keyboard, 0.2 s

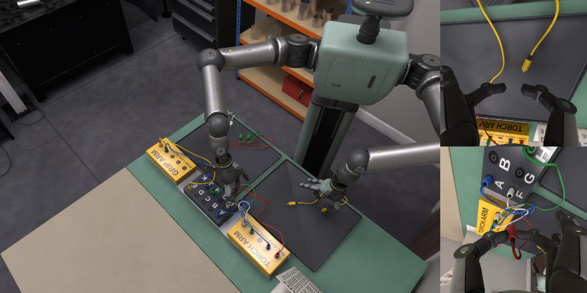R 44 1115 597, 27 92 -27, 31 18 93, 8, tips 0 -16 129, 23 77 145, 0 10 131, -23 78 145. L 388 1205 599, -15 99 2, 59 11 -80, 23, tips 0 21 129, 23 -100 131, 0 -20 130, -23 -103 129. Base. Camera 1271, -1 81 59, 100 1 0

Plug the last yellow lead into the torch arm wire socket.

R> a29 f8 w11 i7 e14 l2 x8 L> d8 f6 w9 e9 l5 index 0 -1 -1
